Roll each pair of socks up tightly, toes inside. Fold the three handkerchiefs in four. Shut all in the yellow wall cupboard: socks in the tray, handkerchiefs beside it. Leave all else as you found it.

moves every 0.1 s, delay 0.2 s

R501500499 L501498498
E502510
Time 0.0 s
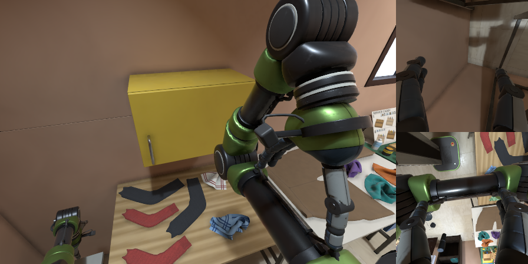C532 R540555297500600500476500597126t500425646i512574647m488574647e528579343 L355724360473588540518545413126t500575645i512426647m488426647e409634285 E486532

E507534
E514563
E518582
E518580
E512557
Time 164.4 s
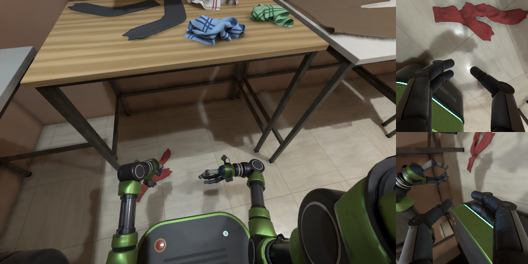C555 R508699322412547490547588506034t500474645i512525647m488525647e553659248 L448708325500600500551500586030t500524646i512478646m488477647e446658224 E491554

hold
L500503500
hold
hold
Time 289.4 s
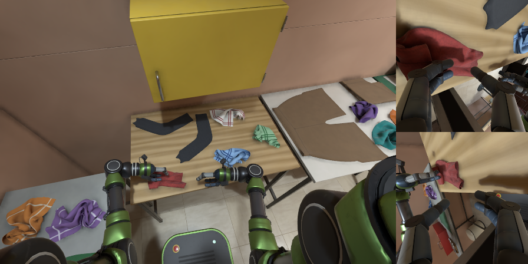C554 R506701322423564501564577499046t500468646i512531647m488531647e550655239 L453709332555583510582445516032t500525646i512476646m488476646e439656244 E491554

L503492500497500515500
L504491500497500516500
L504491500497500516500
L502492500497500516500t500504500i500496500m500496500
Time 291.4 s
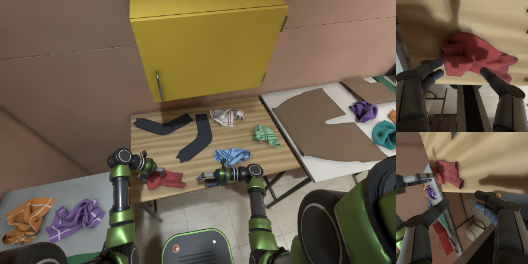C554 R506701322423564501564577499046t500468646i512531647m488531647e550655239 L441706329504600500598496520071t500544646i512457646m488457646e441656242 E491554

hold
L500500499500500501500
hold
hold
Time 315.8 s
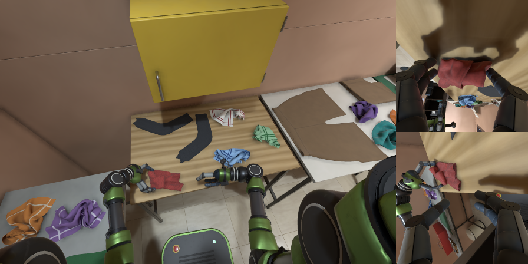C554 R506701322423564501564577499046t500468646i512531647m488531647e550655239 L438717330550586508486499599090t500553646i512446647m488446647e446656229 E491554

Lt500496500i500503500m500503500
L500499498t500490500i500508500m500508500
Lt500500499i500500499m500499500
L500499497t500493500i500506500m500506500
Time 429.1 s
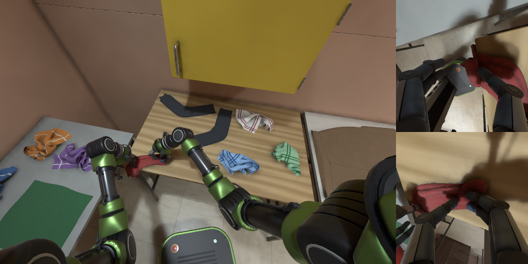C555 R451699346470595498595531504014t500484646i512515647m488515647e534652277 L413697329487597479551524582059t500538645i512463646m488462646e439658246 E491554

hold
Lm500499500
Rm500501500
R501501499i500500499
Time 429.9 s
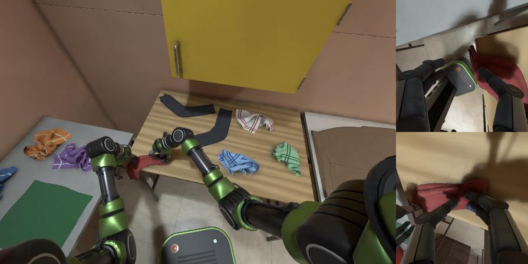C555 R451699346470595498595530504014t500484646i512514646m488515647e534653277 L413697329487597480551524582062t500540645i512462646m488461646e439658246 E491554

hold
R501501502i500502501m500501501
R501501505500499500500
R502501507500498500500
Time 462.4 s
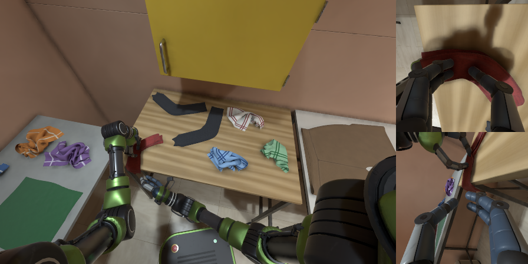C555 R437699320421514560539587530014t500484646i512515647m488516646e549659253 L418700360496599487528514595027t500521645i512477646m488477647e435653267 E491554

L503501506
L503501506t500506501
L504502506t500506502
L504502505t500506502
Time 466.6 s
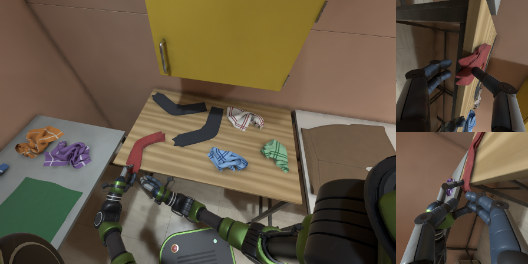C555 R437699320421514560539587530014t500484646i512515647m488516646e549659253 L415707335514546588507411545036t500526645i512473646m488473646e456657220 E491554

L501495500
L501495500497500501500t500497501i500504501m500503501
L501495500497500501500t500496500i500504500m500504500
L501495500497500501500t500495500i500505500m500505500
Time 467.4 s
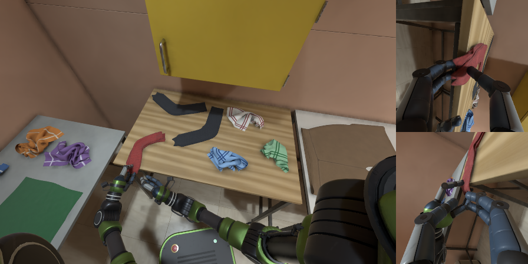C555 R437699320421514560539587530014t500484646i512515647m488516646e549659253 L415705336514546588507411545018t500517645i512483647m488482647e456657219 E491554

Lt500497499i500502499m500502499
L500497500t500493497i500505498m500505498
Lt500498500i500501500m500501500
Lt500496498i500503499m500503499
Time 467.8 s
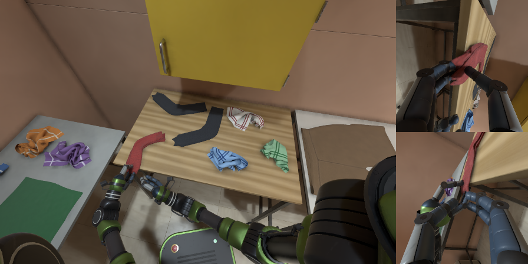C555 R437699320421514560539587530014t500484646i512515647m488516646e549659253 L415703336514549586507413548009t500513645i512487646m488487646e457657218 E491554

Lt500494497i500505498m500505498
Lt500503501i500499501m500500501
hold
Lt500506503i500497502m500498502
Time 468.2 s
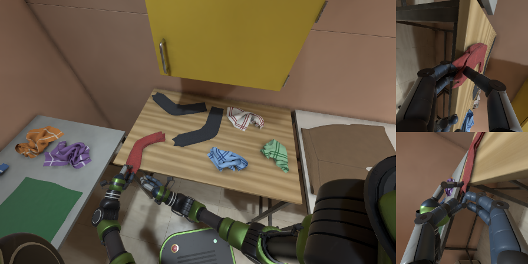C555 R437699320421514560539587530014t500484646i512515647m488516646e549659253 L415703336514549586508413549001t500508643i512491645m488490645e457657218 E491554

hold
Lt500501500
hold
hold
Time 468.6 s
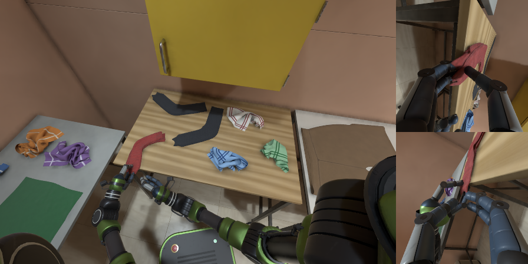C555 R437699320421514560539587530014t500484646i512515647m488516646e549659253 L415703336514549586508413549008t500513646i512489647m488488647e457657218 E491554

Li500501500m500501500
Lt500496499i500504499m500504499
Lt500498501i500502500m500502500
Lt500496499i500503499m500504499
Lt500498500i500503500m500503500
Lt500495500i500505500m500505500
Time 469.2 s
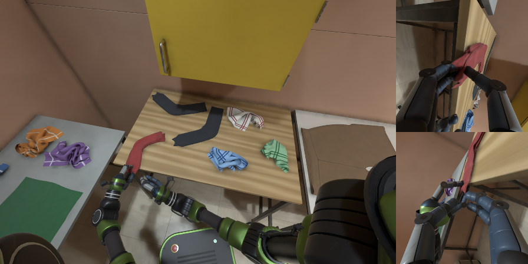C555 R437699320421514560539587530014t500484646i512515647m488516646e549659253 L415703336514549586508413548003t500511645i512491647m488491647e457657218 E491554

Lm500505500
Lt500495500i500505500m500506500
L501499499499500500500t500499499i500506499m500507499
L501498499495500501500t500495498i500503498m500504498
L501496500490500501500t500490496i500507497m500508496
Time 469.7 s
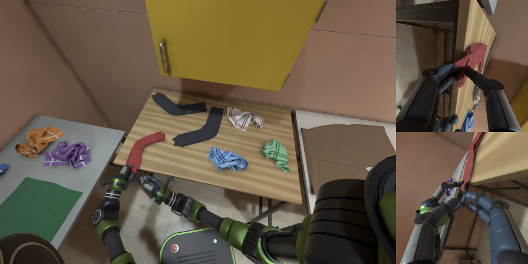C555 R437699320421514560539587530014t500484646i512515647m488516646e549659253 L415703336514549586508413548000t500509647i512493647m488493648e457657218 E491554

L501493501485499502500t500488495i500507497m500508496
L501493500483499503500t500488495i500508497
L501492500482499503500t500487495i500509496m500509496
L501492500481499503500m500510496
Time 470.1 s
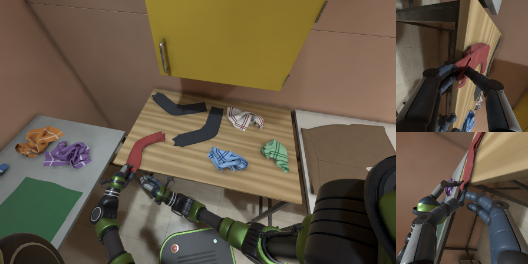C555 R437699320421514560539587530014t500484646i512515647m488516646e549659253 L416703336514557581508418556000t500509646i512494647m488495647e457656217 E491554

L500491501480499503500t500486493i500510495m500510495
L500490502479499503500t500486493i500511495m500511495
L500491502479499503500t500485493m500512495
L500491502478500503500t500485493i500512495
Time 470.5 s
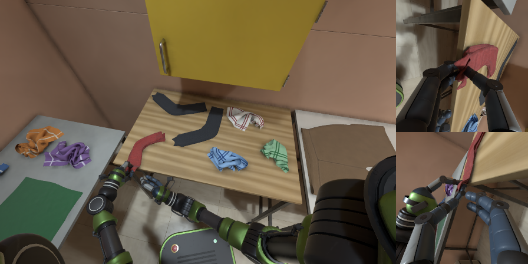C555 R437699320421514560539587530014t500484646i512515647m488516646e549659253 L416701336511573567511432573000t500508646i512494647m488495647e456656216 E491554

L500492503478500504500
L500492503477500504500m500512494
L500493504476499504500
L500493504476499503500
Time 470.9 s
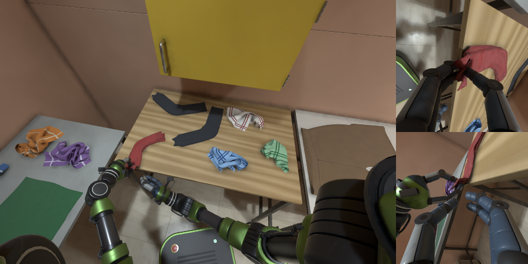C555 R437699320421514560539587530014t500484646i512515647m488516646e549659253 L416699336508588547513452587000t500508646i512494647m488495648e452658219 E491554

L500494505475499503500
L501495505475500503500
L501496506475500504500
L501496506476500504500
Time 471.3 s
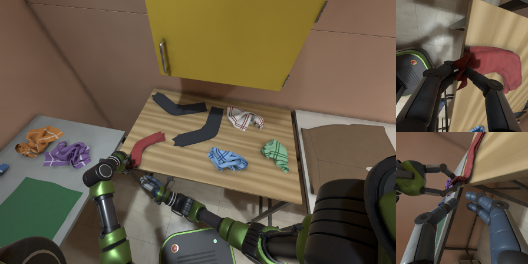C555 R437699320421514560539587530014t500484646i512515647m488516646e549659253 L416697337504597522514478596000t500508646i512494647m488495647e445659230 E491554

L502497507476500504500i500512494
L502497507476500503500
L502498507476500503500
L502498507476500503500
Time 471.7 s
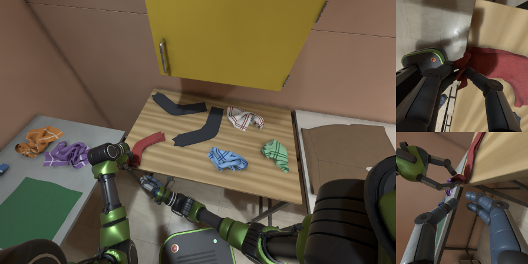C555 R437699320421514560539587530014t500484646i512515647m488516646e549659253 L416696339499600494514506599000t500508646i512494647m488495647e440659244 E491554

L502499508476500504500
L502499507477500504500
L502500507478500503500
L501500506479500503500
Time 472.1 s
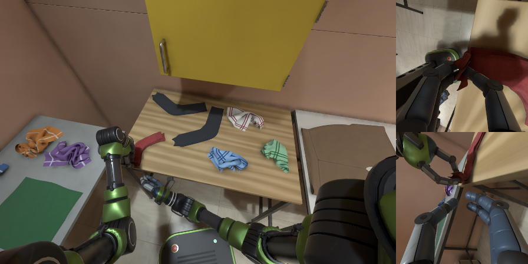C555 R437699320421514560539587530014t500484646i512515647m488516646e549659253 L416696341496594467514533593000t500508646i512494647m488494647e437655260 E491554

L501502506479500503500
L501502506480501503500
L502503506481500503500
L502503505482500503500
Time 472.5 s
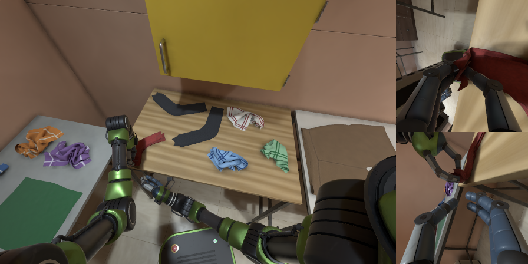C555 R437699320421514560539587530014t500484646i512515647m488516646e549659253 L417696342493583445512556582000t500508646i512494647m488494647e435650274 E491554

L502504505483500502500
L501504504484500502500
hold
L501501501495500501500
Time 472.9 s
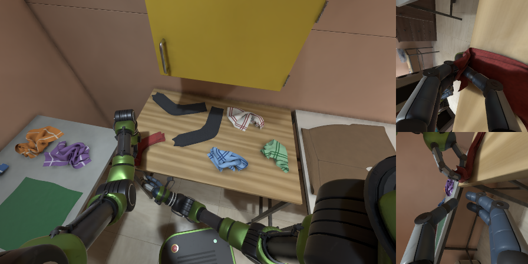C555 R437699320421514560539587530014t500484646i512515647m488516646e549659253 L417697344490568428510573568000t500507646i512494647m488494647e435643287 E491554

hold
hold
hold
L500499499
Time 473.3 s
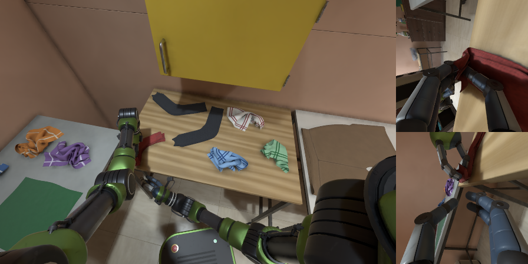C555 R437699320421514560539587530014t500484646i512515647m488516646e549659252 L417698344489561422509579560000t500507646i512494647m488494647e434638293 E491554

hold
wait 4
L501499500506500499500
L501498501513500498500t500490495i500508496m500509496
L501498501518500498500t500499498i500500498m500500498
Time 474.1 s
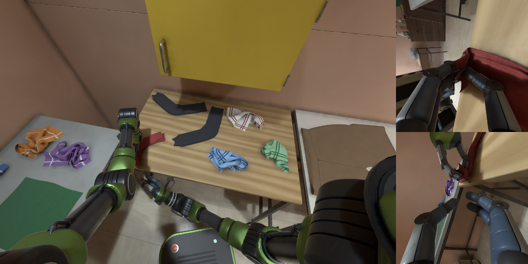C555 R437699320421514560539587530014t500484646i512515647m488516646e549659253 L417698345489561422509579561000t500507646i512494647m488494647e434638293 E491554

L501497501520500498500t500502500i500498499m500497499
L501497501520500498500t500507500i500493499m500492499
L500498502520500497500t500505501i500495500m500494500
L501498502520500497500t500508500i500492500m500492500
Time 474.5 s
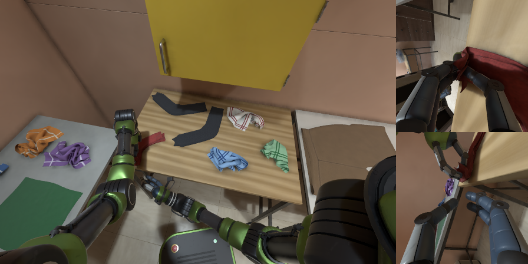C555 R437699320421514560539587530014t500484646i512515647m488516646e549659253 L417698345491574433511567573000t500508645i512493647m488493647e435644284 E491554

L501498502520500497500t500504500i500495500m500496500
L501498502519500497500i500497500
L501499503517500498500t500503500i500497500m500497500
L501499504516500498500
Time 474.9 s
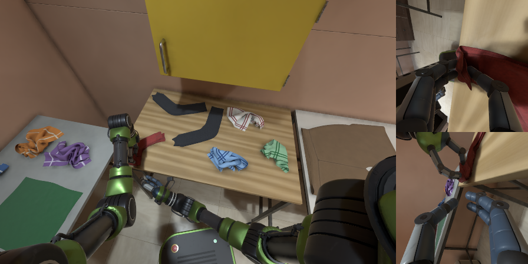C555 R437699320421514560539587530014t500484646i512515647m488516646e549659253 L417698347494587452513548587014t500516646i512485646m488485646e435650274 E491554

L501500504515500498500
L501500504515500498500
L501500503515500498500t500502500i500497500m500498500
L501500502516500498500t500502500m500498500
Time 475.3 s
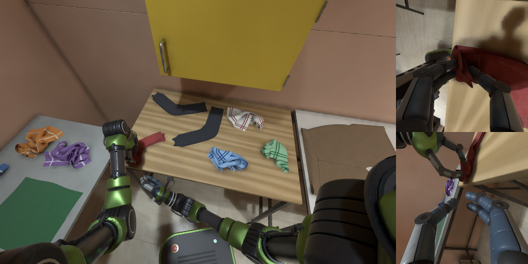C555 R437699320421514560539587530014t500484646i512515647m488516646e549659253 L417698349496595470514531594019t500519646i512483646m488483646e436653266 E491554

L501501499518500498500i500498500
L501501498519500497500
L500501497520500497500
L500501497520500497500
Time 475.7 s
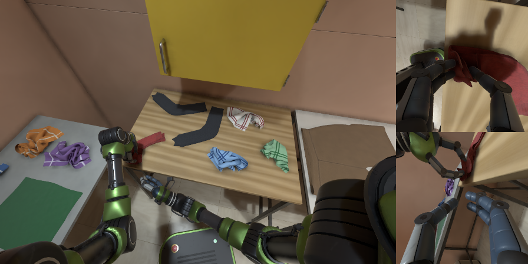C555 R437699320421514560539587530014t500484646i512515647m488516646e549659253 L418698350498599487514513598023t500520646i512480646m488481647e437656258 E491554

L500502496519500497500
L500501497514500498500
hold
hold
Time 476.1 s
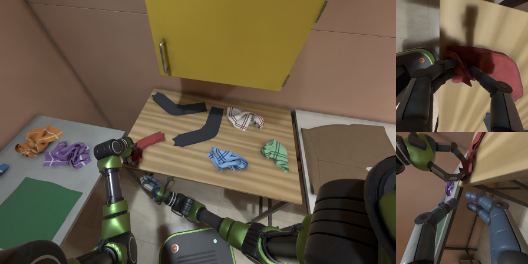C555 R437699320421514560539587530014t500484646i512515647m488516646e549659253 L418699350502600509515490598023t500521646i512480646m488480647e440658246 E491554

hold
Lm500499500
L501500499
L501499500499500500500t500503500i500496500m500496500
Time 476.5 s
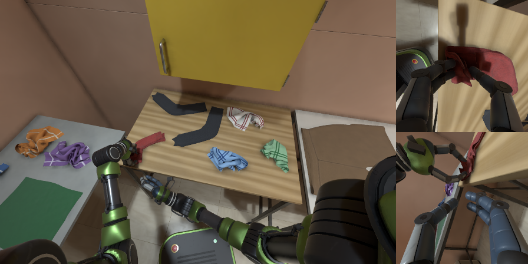C555 R437699320421514560539587530014t500484646i512515647m488516646e549659253 L418699350503599516514484598023t500521646i512480646m488481646e440659243 E491554

L501497501496500501500m500495501
L501494503494500501500t500506500i500492501m500492501
L501493504493500501500i500493501m500494500
L502493504494500501500i500497500m500498500
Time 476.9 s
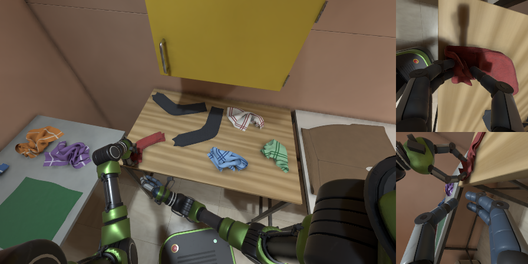C555 R437699320421514560539587530014t500484646i512515647m488516646e549659253 L418699351503599514514486598029t500523646i512477646m488477647e440659244 E491554

L501494504498500501500
L501496504501500500500i500501500m500501500
L501497504503500500500i500501500
L501498505504500499500t500497499m500502499
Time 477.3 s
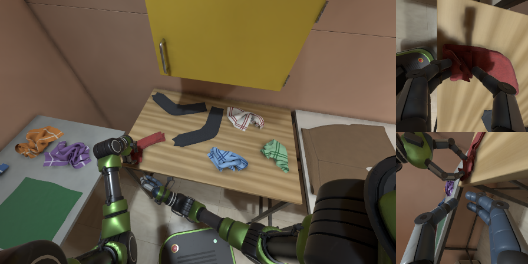C555 R437699320421514560539587530014t500484646i512515647m488516646e549659253 L418697352502600508515491599037t500527646i512473647m488474647e439658248 E491554

L502498505504500499500t500493498i500505499m500505499
L501499504506499499500t500498499i500502499m500502499
L501500503509499499500t500495499i500505499m500505499
L501501501512500499500t500501501i500500501m500500501
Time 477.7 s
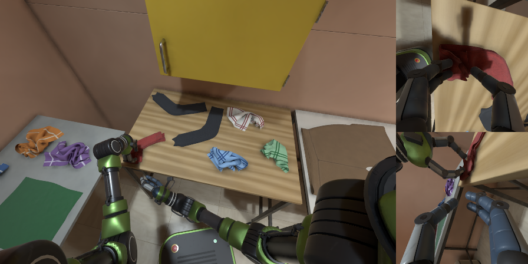C555 R437699320421514560539587530014t500484646i512515647m488516646e549659253 L418696354503599512514487598030t500523644i512476646m488476646e439658248 E491554

L501502500514500498500t500496500i500503500m500503500
L501503500514500498500t500500501i500501500m500500501
L500504499512500498500t500502501i500501500
L500504499510500499500t500503501
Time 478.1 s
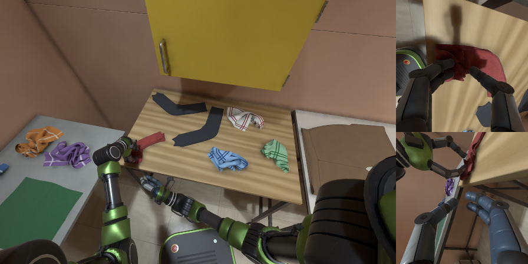C555 R437699320421514560539587530014t500484646i512515647m488516646e549659253 L418697355504597525514475596026t500521645i512478646m488478646e440659243 E491554

L500504498508500499500i500499500m500499500
L501503498507500499500
Li500499501
L501502498502500500500
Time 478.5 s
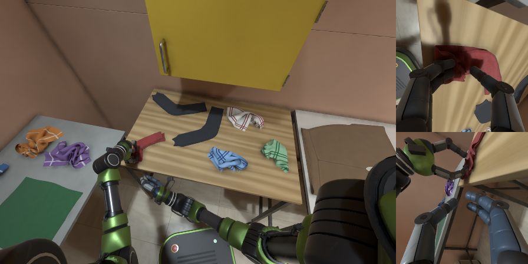C555 R437699320421514560539587530014t500484646i512515647m488516646e549659253 L418698355506593536513464592028t500523646i512479646m488478646e442659238 E491554

Li500498501
Li500497501m500498501
L501502500
Lm500497501
Li500496501
L501503499
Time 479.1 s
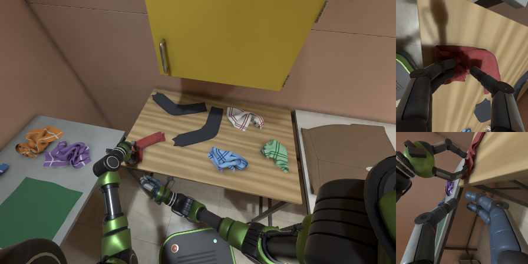C555 R437699320421514560539587530014t500484646i512515647m488516646e548659253 L418698355506592538513461591027t500523646i512479646m488479646e442659237 E491554

Lm500497501
Li500496502
Lm500496502
L501504500i500495502
hold
L501504499
L501504497m500495501
L501503495499502500500i500494502
L501503494
L501503493499503500500
L500504492499502500500i500493502
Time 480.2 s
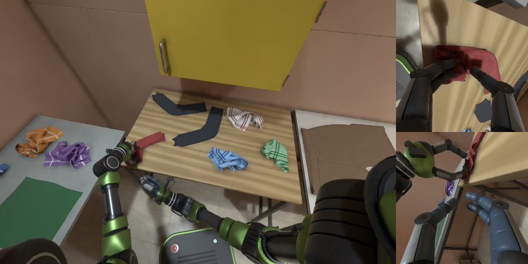C554 R437699320421514560539587530014t500484646i512515647m488516646e548659253 L418698355506592538513461591027t500523646i512479646m488479646e442659236 E491554

L500503491499502500500i500492502m500494502
L501503491498502500500m500493502
L501504491498503500500
L501504492498503500500i500492502
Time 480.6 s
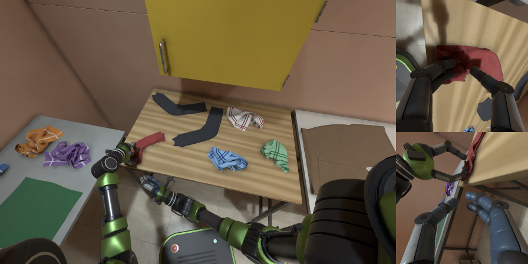C555 R437699320421514560539587530014t500484646i512515647m488516646e548659253 L418698353507592538516462591027t500523646i512479646m488479646e443659235 E491554

L501504491498503500500i500492502
L501504491i500491502
L501504491498502500500m500493501
L501504491498503500500
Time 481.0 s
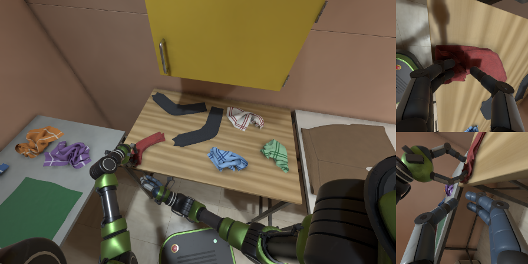C555 R437699320421514560539587530014t500484646i512515647m488516646e548659253 L418698351507593536518463591028t500523646i512479646m488479647e443659235 E491554

L500504491m500492501
L500504492499503500500i500490502
L501503492m500493502
L501503493499502500500
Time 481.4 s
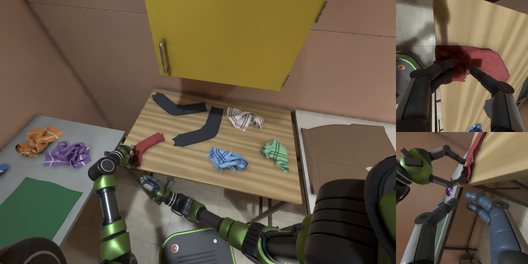C555 R437699320421514560539587530014t500484646i512515647m488516646e548659253 L418698349508594535521465591028t500523646i512479646m488478646e443659234 E491554

L501504495
hold
L501504498499500500500
hold
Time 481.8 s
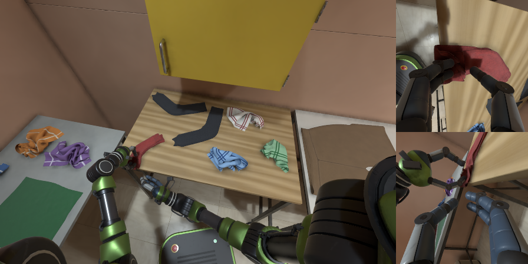C555 R437699320421514560539587530014t500484646i512515647m488516646e548659253 L418698347509594534523465591029t500523646i512477647m488477647e444659233 E491554

hold
Lm500495502
L500498498501500500500
L499496495503499499500
L498494493505498498500
